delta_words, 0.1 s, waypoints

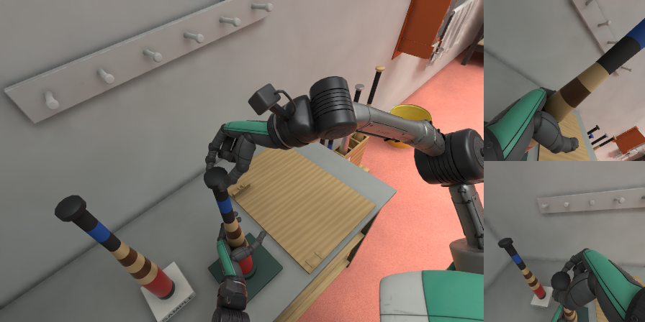R -83 352 285, -57 74 -36, -53 0 85, 22, tips 18 21 124, 17 72 126, 7 45 63, -10 43 56, -22 42 51. L -53 622 319, 62 10 78, 78 0 -63, 71, tips 15 -5 124, 21 -97 126, 4 -85 125, -13 -106 122, -30 -106 101. Base. Camera 839, -9 75 66, 99 11 0

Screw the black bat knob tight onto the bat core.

R right 0 tipaway 0 close 15t506529491i503472490m500500500r500499500l501499501 L left 1 near 2 tipleft 1 open 19t501510500i500492499m500486500r500499500l501501500 B500500500
